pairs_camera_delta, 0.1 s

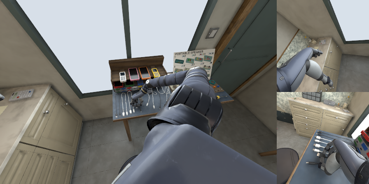R -16 120 779, -1 91 42, -100 1 -6, 4, tips 18 33 106, 18 60 109, 7 45 63, -11 43 56, -22 42 51. L -479 -12 317, 0 65 76, 79 46 -39, 96, tips 15 12 123, 21 -106 124, 4 -106 125, -13 -107 122, -28 -104 102. Base. Head -53 50. Camera 689, 0 -65 -76

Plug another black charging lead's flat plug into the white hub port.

R: position x=+0 y=-8 z=-8 rotation rx=+0.0 ry=+8.8 rz=+10.7 grip=-4 thumb thumb_x=+0 thumb_y=+5 thumb_z=-2 index index_x=+1 index_y=-7 index_z=-3 middle middle_x=+0 middle_y=+0 middle_z=+0 ring ring_x=+0 ring_y=+0 ring_z=+0 little little_x=+0 little_y=+0 little_z=+0 | L: position x=+0 y=+0 z=+0 | base forward=+0 left=+0 turn_left=+0.0
